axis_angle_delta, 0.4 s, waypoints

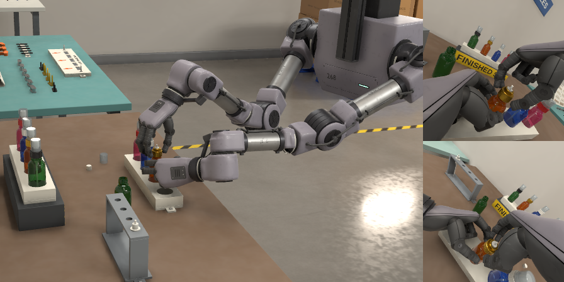R 679 -169 120, 0 0 -100, 100 -3 0, 36, tips 15 21 124, 23 72 125, 5 72 125, -11 40 66, -27 37 59. L 679 -163 80, -26 -90 -34, -96 28 0, 32, tips 15 -24 124, 23 -71 125, 5 -71 125, -12 -43 56, -28 -40 51. Base. Camera 1725 1181 787, -64 -69 -35, -75 66 5

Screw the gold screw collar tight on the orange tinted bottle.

right position: 0.1 0.1 0.0; rotation: 0.01 0.01 1.00 49.0; gripper: 3.6; thumb: 0.0 0.0 0.0; index: 0.0 0.1 0.0; middle: 0.0 0.1 0.0; ring: 0.0 0.0 0.0; little: 0.0 0.0 0.0
left position: 0.0 0.0 -0.1; rotation: -0.03 1.00 0.07 0.1; gripper: 1.7; thumb: 0.7 -5.0 -2.7; index: -0.2 2.8 -1.0; middle: 0.0 2.7 -1.3; ring: 0.0 0.0 0.0; little: 0.0 0.0 0.0
base: 0.0 0.0 0.0
